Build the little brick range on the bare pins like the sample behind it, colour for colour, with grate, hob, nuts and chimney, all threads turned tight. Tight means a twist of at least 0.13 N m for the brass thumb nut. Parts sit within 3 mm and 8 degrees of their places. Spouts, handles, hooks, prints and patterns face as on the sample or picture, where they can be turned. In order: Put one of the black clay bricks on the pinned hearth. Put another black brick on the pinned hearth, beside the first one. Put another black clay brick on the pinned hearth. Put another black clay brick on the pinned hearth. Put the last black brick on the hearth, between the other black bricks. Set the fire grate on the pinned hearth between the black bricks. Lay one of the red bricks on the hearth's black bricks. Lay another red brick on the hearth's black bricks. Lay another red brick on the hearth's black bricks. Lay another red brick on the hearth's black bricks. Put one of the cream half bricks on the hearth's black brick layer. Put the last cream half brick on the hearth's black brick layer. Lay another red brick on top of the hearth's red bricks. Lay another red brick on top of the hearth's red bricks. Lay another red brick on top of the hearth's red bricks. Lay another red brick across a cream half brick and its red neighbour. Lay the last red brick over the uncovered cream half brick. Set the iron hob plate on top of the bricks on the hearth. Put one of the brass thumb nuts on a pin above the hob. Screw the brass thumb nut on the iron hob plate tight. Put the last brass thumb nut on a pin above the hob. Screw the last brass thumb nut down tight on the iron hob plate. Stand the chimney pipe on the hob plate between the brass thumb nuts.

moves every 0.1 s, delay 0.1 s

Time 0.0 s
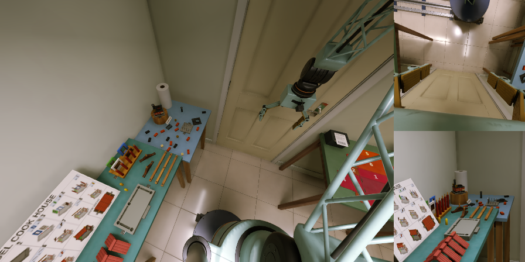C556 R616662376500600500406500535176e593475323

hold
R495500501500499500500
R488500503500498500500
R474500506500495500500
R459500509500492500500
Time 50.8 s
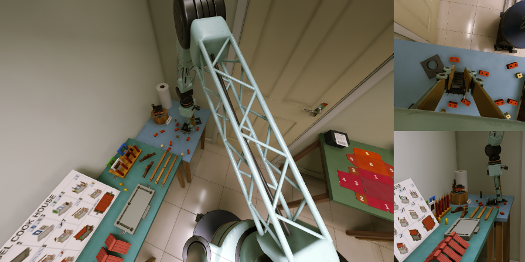C556 R488722417512599495465500406032e498535366

hold
R499502500
R499504500
R500507500
R500509500
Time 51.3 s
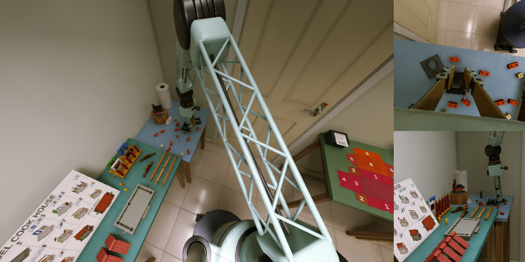C556 R488723417512599495465500406032e498536367

R500509500
R500507500
hold
hold
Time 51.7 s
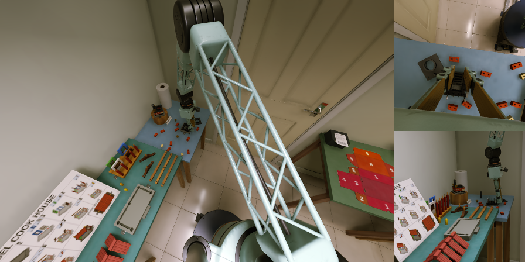C555 R488726417512599495465500406032e498539368

hold
R500500500500500500510
R500500500500500500509
hold
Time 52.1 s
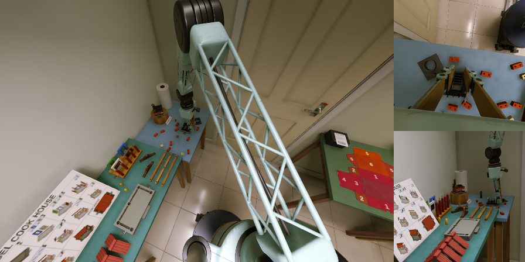C556 R488726417512599495465500406041e498539368

hold
R501500500500500501500
R504500498501500504500
R508500496503500506500
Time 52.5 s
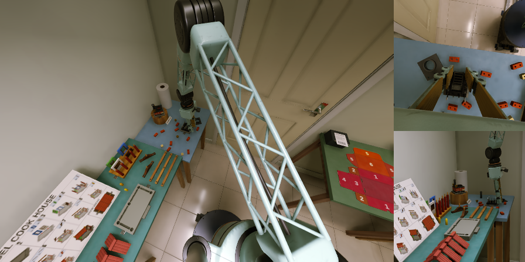C556 R489726416510599496465499406041e499538368

R511499496503500508500
R511500496503500508500
R508500498502500506500
hold
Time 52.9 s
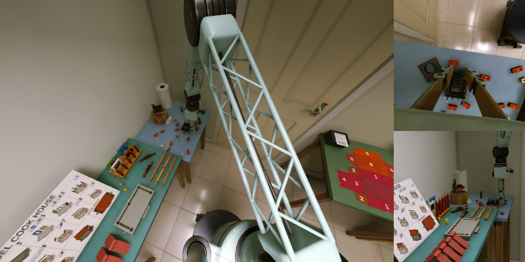C555 R492726415500600500466501406041e506534369

hold
R499500500499500500460
hold
hold
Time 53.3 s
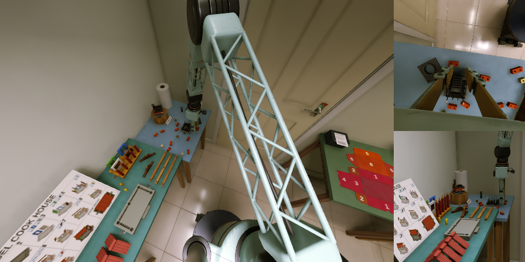C556 R492726415500600500466500406038e507534369

hold
hold
hold
hold
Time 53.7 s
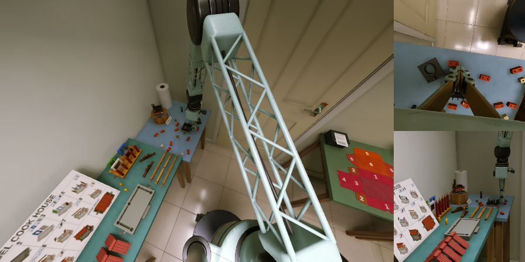C556 R492726415500600500466500406000e507534369

R499501501
R497501501
R494501502
R492501503
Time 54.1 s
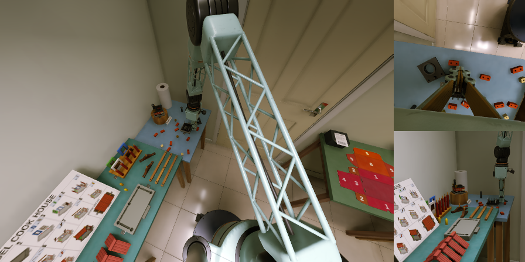C556 R491726415500600500466500406000e506534369

R491502504
R492503503
R493502502
hold
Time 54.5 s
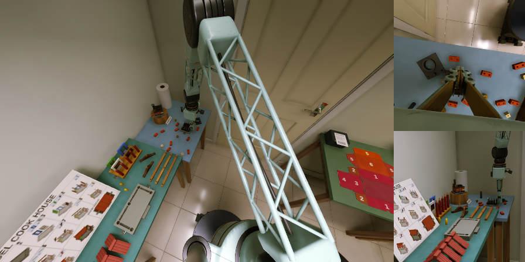C556 R488727417500600500466500406000e504536369

R500499500
R503498499
R503499499
hold
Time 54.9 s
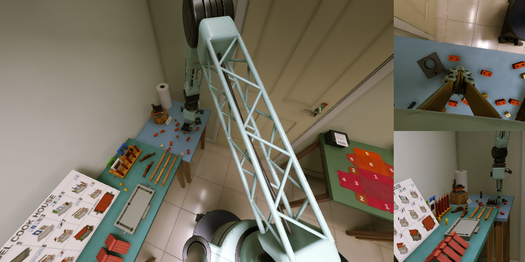C555 R488727417500600500466500406000e504535369

R501500500
hold
hold
hold
R500492500
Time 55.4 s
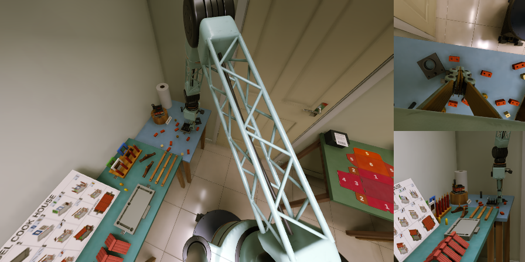C556 R488727416500600500466500406000e504535369

R499483499500501500500
R494474496500505500500
R487473491500510500527
R475481483500519499500
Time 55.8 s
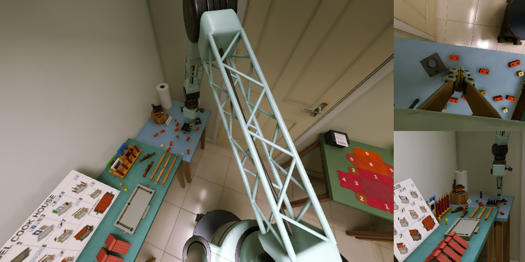C556 R487719415499600500461500408000e504528365

R465491475499528499500
R458500471499533500500
R456501470499535500500
R456500469499535500500
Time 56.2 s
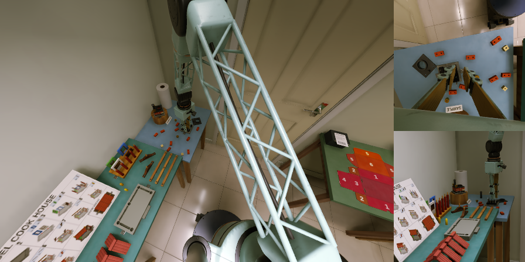C556 R473716405500600501428501430027e491524358

R456501468499535501500
R457505469500535501500
R459513471499534501500
R466518476499527501500
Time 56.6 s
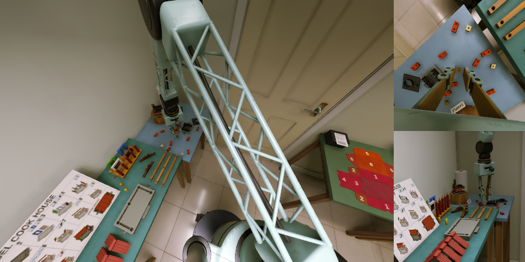C555 R454717393501600501403501474027e476525351

R478517484499519501500
R489511491499510501500
R496507497
R499503500
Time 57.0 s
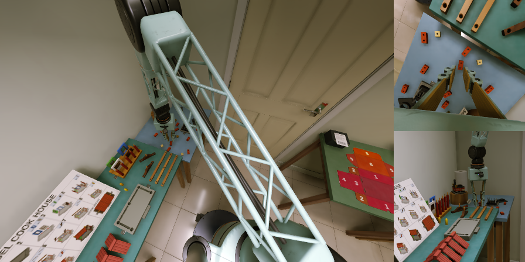C556 R446723386501600500400501498027e470529349

hold
hold
hold
R500501500
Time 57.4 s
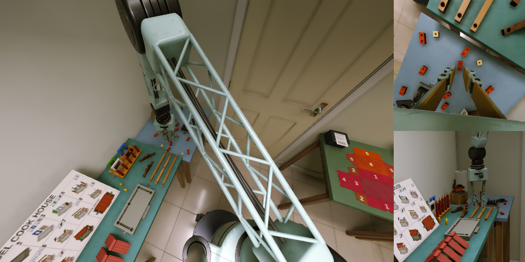C556 R446723386500600500400500497027e470530349

R500505500
R500509500
R500513500
R500514500
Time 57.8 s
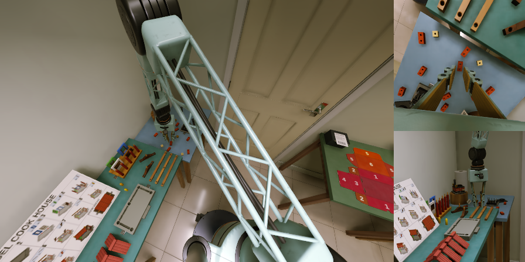C556 R446726386500600499400500497027e470532350

R500511500
R500507500
hold
hold
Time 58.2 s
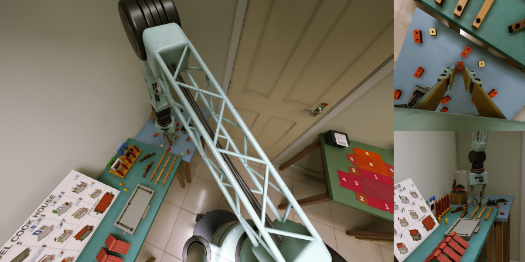C555 R446730387500600499400500497027e469535352

hold
R500500500501500500482
hold
R500500500500500500500
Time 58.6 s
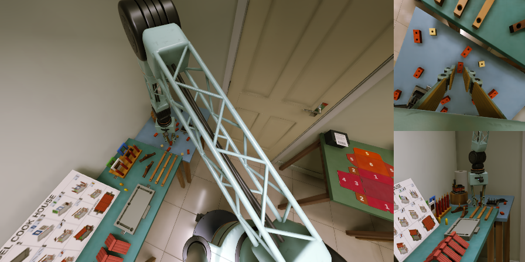C555 R446730386500600500400500498022e469535351

hold
hold
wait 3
R500499500
R500492501
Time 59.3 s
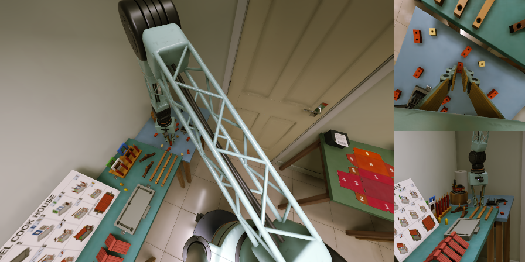C556 R446730387500600500400500497017e469535351

R502483504500501500500
R508470513500504500500
R515462522499507500500
R522463534499510500500
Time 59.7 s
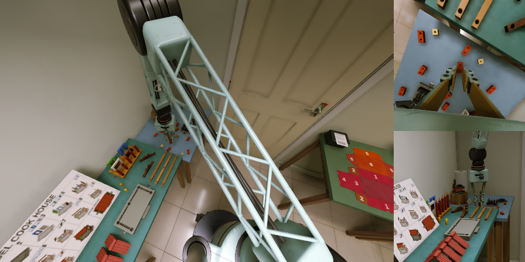C556 R448721390500600501400500501017e475526350

R527473541499513500500
R530487546500514500500
R530496547500514499500
R528500544501513499500
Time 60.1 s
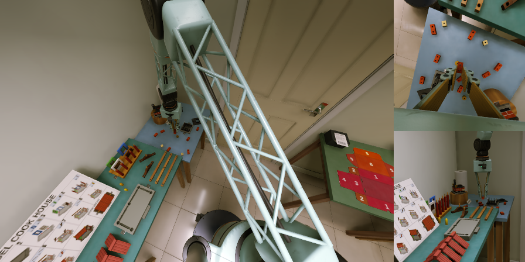C555 R459711407499600499402500519017e487525357

R525502538502512499500
R519503527502509500500
R511506517502505500500
R505506508
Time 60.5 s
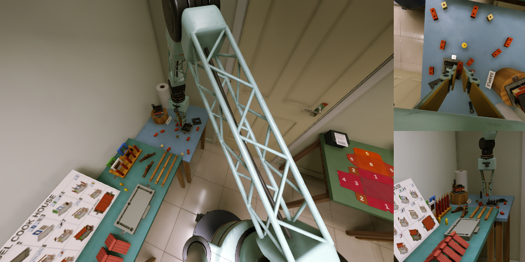C556 R468712421499600499406500534017e494530362

R501503503
R500501500501500499500
hold
hold
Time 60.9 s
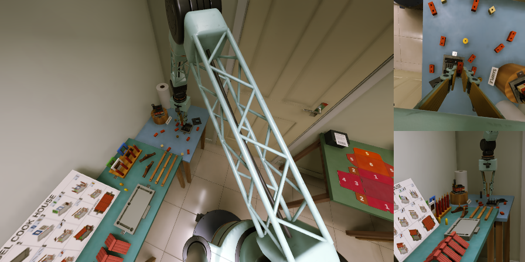C556 R469713422500600500406500534017e494530362

hold
R499504500
R499508500
R499514500
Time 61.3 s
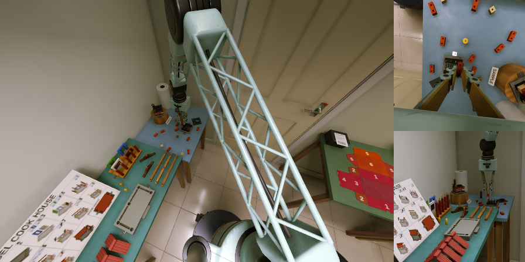C555 R469714422500600500406500534017e493531363

R500517499
R500520499
R500519500
R500514500
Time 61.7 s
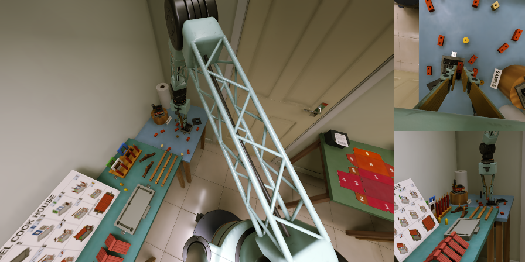C556 R469722422500600500406500534017e492537365

R500510500
hold
R500501500
hold
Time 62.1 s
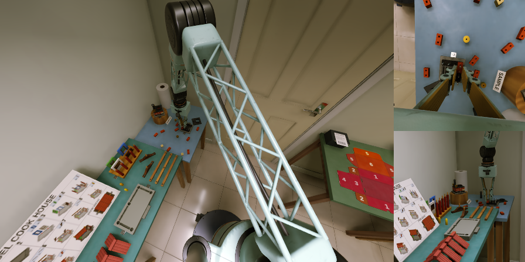C555 R469725422500600500406500534017e492539366

hold
R500501500500500500510
R500501500500500500509
hold
hold
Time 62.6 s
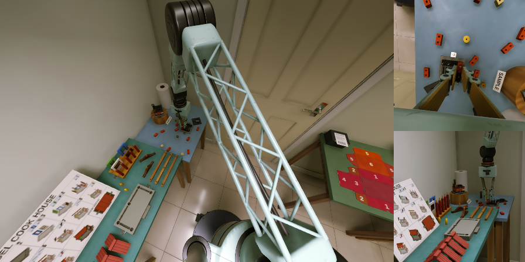C556 R469725422500600500406500534026e492539366

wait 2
R500499500
R500498500
R500492500
R500484500
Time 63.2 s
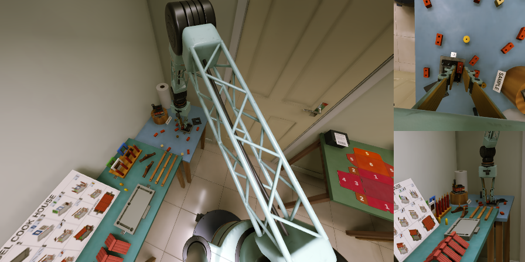C556 R469725422500600500406500534026e492538365

R502475496500501500500
R506470490500502500500
R513475480500503500500
R522488467499505500500
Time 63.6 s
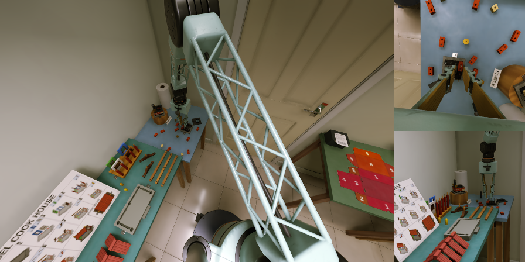C556 R470714419500600501407499536026e495527361

R527506459498506500500
R526520459499506500500
R520526468499505499500
R513524480498504499500
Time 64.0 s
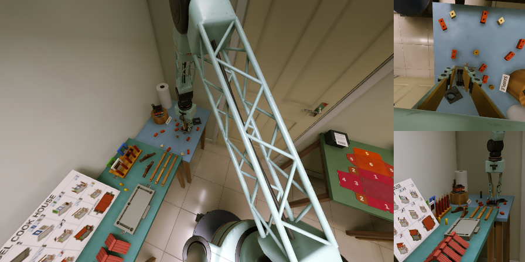C555 R480718404499600501410499544026e498525361

R506516491
R502508497
R500503500
hold
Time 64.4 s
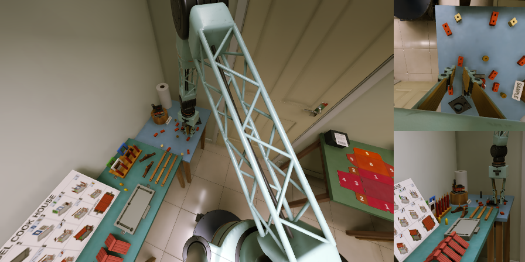C556 R483723400500600500411500546026e498528363

hold
hold
R500505500
R500510500
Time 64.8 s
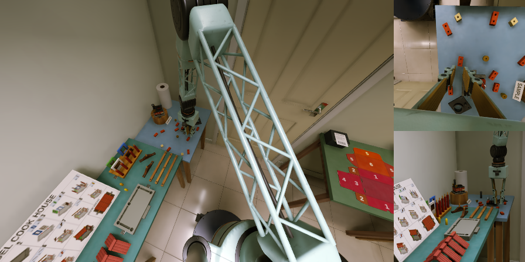C555 R483724400500600500411500546026e498528363

R500514500
R500513500
R500510500
R500507500501500500483
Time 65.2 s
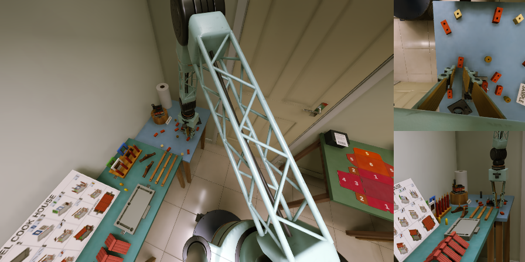C556 R483729400500600499411500546026e497533365

hold
R500501500
hold
hold
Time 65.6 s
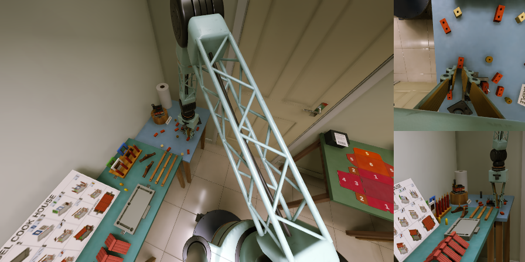C556 R483730400500600500411500546016e497534365

hold
R500498500
R500491501
R499480505500499500500
R496466517499498500500
R492458530499497500500
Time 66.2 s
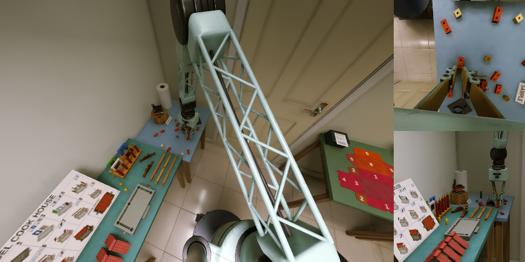C555 R483725401500600501411499545016e498528363

R488465544499496500500
R485479553500495500500
R484492556500494500500
R485498552501495500500
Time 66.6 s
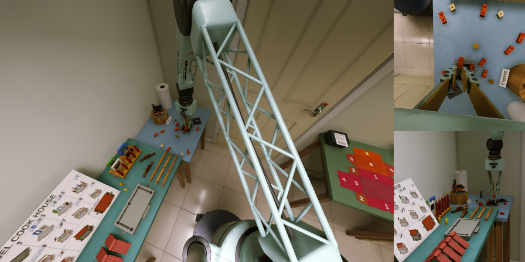C556 R478712420500600498408501539016e499528363

R489503539502496501500
R493506525503498501500
R496506512
R498504504
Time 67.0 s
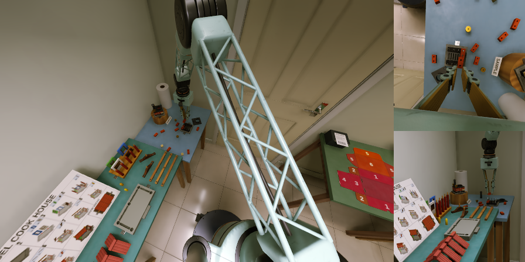C556 R474713434500600498406501535016e499536367

hold
hold
hold
R500502500
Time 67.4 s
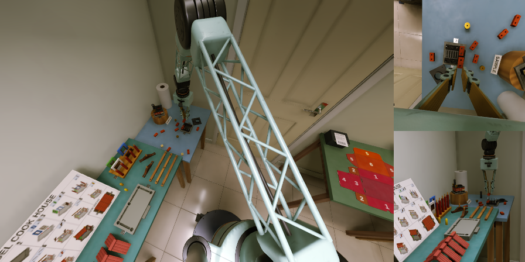C555 R473714434500600500406500535016e499536367

R500504500
R500507500
R500507500
R500505500
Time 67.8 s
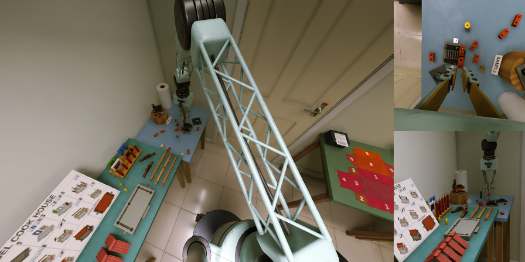C555 R473715434500600500406500535016e498537367

hold
hold
R500504500
R500509501
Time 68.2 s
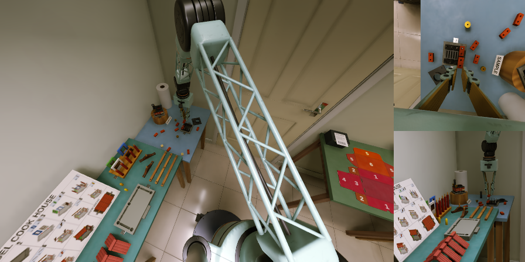C555 R473717434500600500406500535016e498538368

R500516501
R500519500
R500517500
R500512500
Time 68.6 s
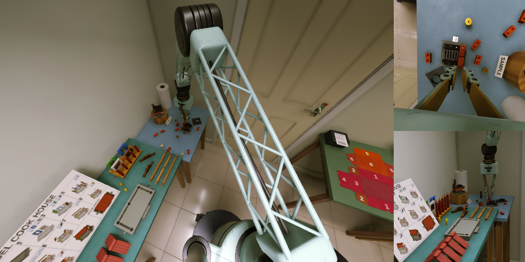C556 R473724434500600500406500535016e498543370

R500505500
hold
hold
R500501500500499500510
R500501500500499500509
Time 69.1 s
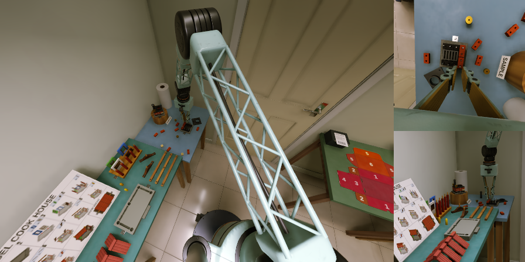C556 R473725435500600500406500535016e498545370

hold
hold
hold
hold
hold
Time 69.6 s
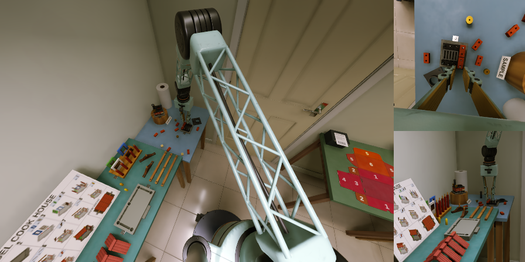C556 R473725435500600500406500534026e498545370

R500498500
R500492500
R500484500
R497476499500501500500
R490471497500503500500
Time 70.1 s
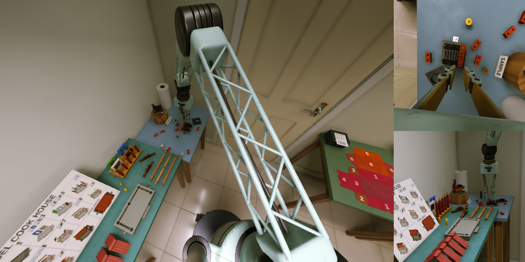C556 R473719434500600500406500535025e498540368

R477476495500505500500
R464488492499507499500
R460506490499507499500
R465520492500506500500
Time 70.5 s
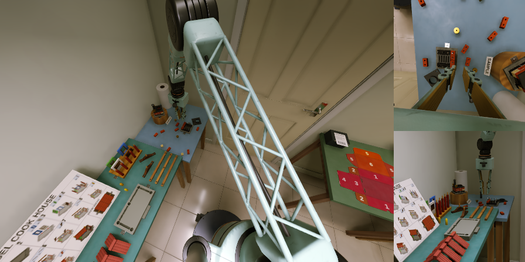C556 R461714431500600500410500543025e490537364

R478525494500504500500
R490524498
R497516500500501501500
R500509500
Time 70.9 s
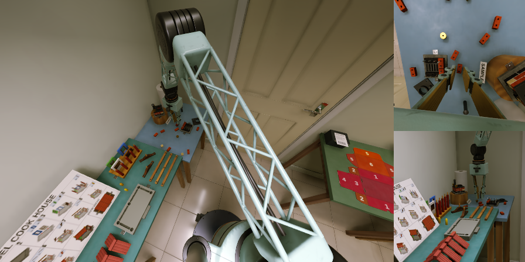C555 R455723430501600500411501546025e485545365

hold
hold
R501500500
hold
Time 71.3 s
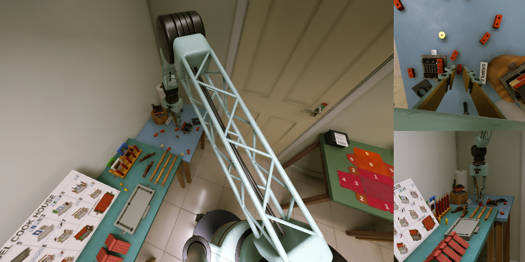C556 R455723430500600500411500547025e485545365

hold
R500504500
R500509500
R500514500
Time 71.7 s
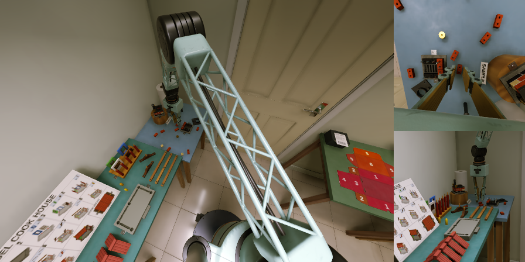C555 R455725430500600500411500547026e485547365

R500515500
R500511500
R500506500501500500484
R500502500
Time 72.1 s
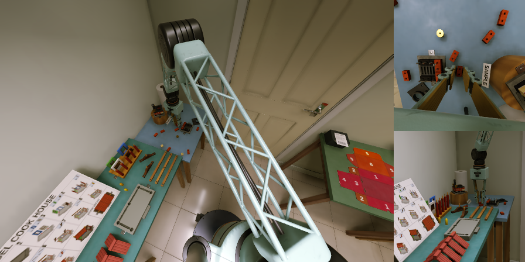C556 R455730430500600500411500547025e485550366

hold
hold
hold
hold
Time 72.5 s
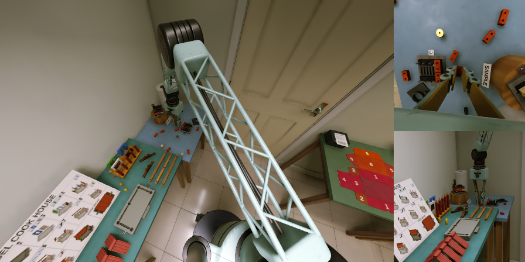C556 R455730430500600500411500547017e484550366

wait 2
R500498500500499500500
R501490500500497500500
R503479500500493500500
R508464499499484500500
R513456498499474500500
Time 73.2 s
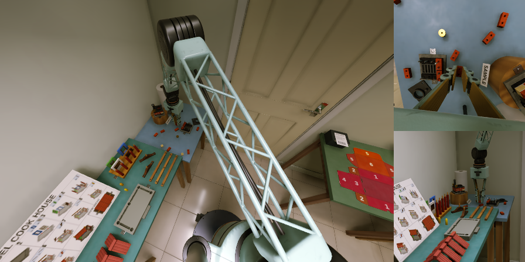C556 R456724430500600501408499540017e486543365

R517463498499467500500
R519477498499462499500
R519492498498460499500
R519497498499460499500
